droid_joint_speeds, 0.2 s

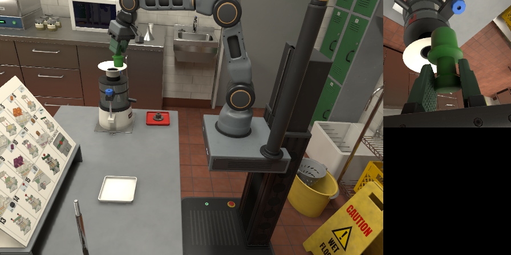R joints 11 12 85 -1 64 26, 549 -97 1202, 31 -8 -95, 58 80 12, 30. Torso joints 522. Base. Camera 356 991 1555, -10 -84 -54, -99 6 9

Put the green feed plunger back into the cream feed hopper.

[0.16, 0.24, -0.36, -0.36, -0.17, -0.37, 1.00, 0.000, 0.000, 0.000, 0.00]
